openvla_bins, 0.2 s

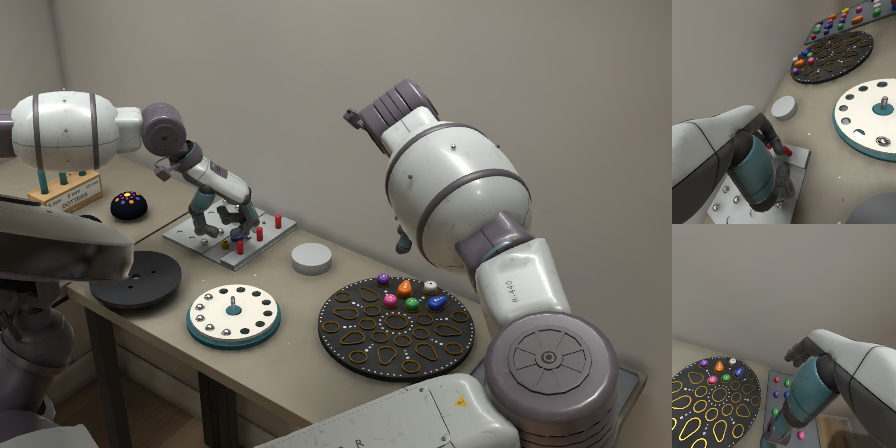R 159 6 1262, -2 84 54, 80 -31 51, 119, tips 21 -14 152, 30 130 154, 6 130 155. L -221 24 1636, -9 85 53, -98 1 -18, 8, tips 24 -38 133, 26 -79 136, 8 -54 93. Camera 962, 2 -84 -54

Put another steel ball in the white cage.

128 128 128 128 128 128 255 128 128 128 128 128 128 128 128 128 123 108 159 128 128 128 17 128 128 128 128 128 128 128 128 128
